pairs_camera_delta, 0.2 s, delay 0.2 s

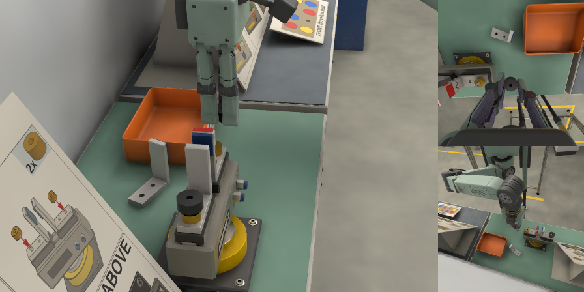R 5 -51 779, 4 83 56, 23 -55 80, 24. Camera 523, -5 -83 -56

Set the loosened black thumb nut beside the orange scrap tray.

position x=+9 y=+44 z=+60 rotation rx=+1.2 ry=+21.0 rz=+13.9 grip=-24
